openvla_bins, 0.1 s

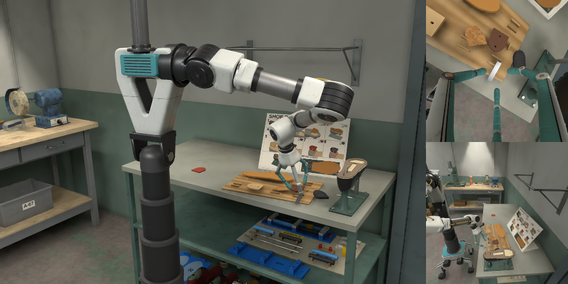R 347 184 1613, 33 78 54, 86 -1 -50, 57, tips 0 -35 200, 30 17 200, -31 18 199. Base. Camera 1501, -3 -96 -27

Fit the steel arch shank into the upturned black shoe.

129 132 130 124 124 135 79 128 131 128 125 126 128 130 127 128 128 128 128
